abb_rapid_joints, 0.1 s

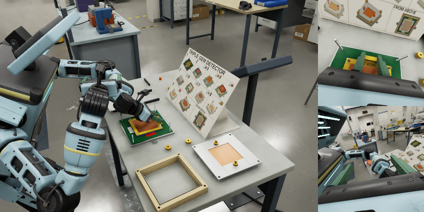R joints 81 43 -14 117 -57 67 -23, 428 -141 335, 3 100 -10, 100 -3 -1, 110. L joints 111 3 -93 81 -146 92 96, 636 -12 35, 73 22 -65, 28 -96 -1, 33. Torso joints 389. Base. Camera 554 -1004 749, 7 84 -54, 99 -12 -5
T_ROB_R: MoveAbsJ [80.8,43.4,-13.8,116.9,-56.9,66.7,-23.3], vmax, fine, tool0;
T_ROB_R: g_MoveTo 110.0;
T_ROB_L: MoveAbsJ [110.8,2.5,-92.5,81.4,-146.1,92.3,96.0], vmax, fine, tool0;
T_ROB_L: g_MoveTo 32.9;
Set_torso [388.9];
Set_base [0.0,0.0,0.0];

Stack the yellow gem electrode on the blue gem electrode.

T_ROB_L: MoveAbsJ [110.8,2.4,-92.5,81.0,-145.8,92.3,95.6], vmax, fine, tool0;
T_ROB_L: g_MoveTo 45.9;
